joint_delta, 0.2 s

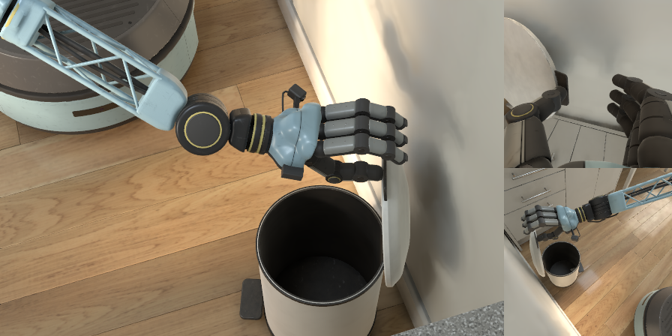R joints 17 88 59 72 52 21 -135, 934 435 660, 35 90 -26, 10 24 97, 79, tips 0 -51 176, 30 51 178, 0 51 178, -30 51 178. Torso joints 312. Camera 1522 125 1734, -50 9 -86, 28 96 -6

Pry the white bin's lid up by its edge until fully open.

R474510506469500499505501t500500500i500500500m500500500r500500500 T501
